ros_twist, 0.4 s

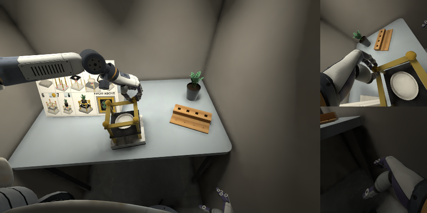R 259 -201 672, 50 50 -70, 70 -71 0, 96, tips 15 -12 123, 21 106 124, 4 106 125, -13 107 122, -28 104 102. L 519 214 1007, 0 1 -100, -54 84 1, 14, tips 16 -32 124, 24 -63 125, 3 -59 125, -10 -43 56, -20 -34 62. Base. Camera 128 15 1429, 65 13 -75, 19 -98 0

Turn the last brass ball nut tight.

right_twist: {linear: {x: 0.000, y: 0.000, z: 0.000}, angular: {x: 0.00, y: 0.00, z: 0.00}}
right_gripper: {position: 0.096}
right_thumb: {thumb_x: 0.000, thumb_y: 0.000, thumb_z: 0.000}
right_index: {index_x: 0.000, index_y: 0.000, index_z: 0.000}
right_middle: {middle_x: 0.000, middle_y: 0.000, middle_z: 0.000}
right_ring: {ring_x: 0.000, ring_y: 0.000, ring_z: 0.000}
right_little: {little_x: 0.000, little_y: 0.000, little_z: 0.000}
left_twist: {linear: {x: 0.003, y: -0.001, z: -0.002}, angular: {x: 0.01, y: 0.00, z: -1.71}}
left_gripper: {position: 0.000}
left_thumb: {thumb_x: 0.000, thumb_y: 0.000, thumb_z: 0.000}
left_index: {index_x: 0.000, index_y: 0.000, index_z: 0.000}
left_middle: {middle_x: 0.000, middle_y: 0.000, middle_z: 0.000}
left_ring: {ring_x: 0.000, ring_y: 0.000, ring_z: 0.000}
left_little: {little_x: 0.000, little_y: 0.000, little_z: 0.000}
cmd_vel: {linear: {x: 0.000, y: 0.000}, angular: {z: 0.000}}
